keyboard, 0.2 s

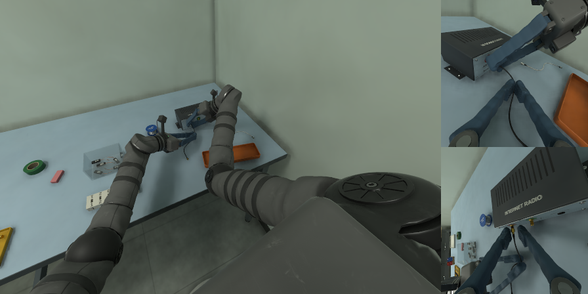R -140 531 658, -71 68 20, 70 62 35, 15. L -128 550 593, 62 40 67, 77 -14 -63, 0. Camera 577, 0 72 69, 100 0 0

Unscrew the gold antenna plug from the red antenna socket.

R> a1 f1 k5 j10 x9
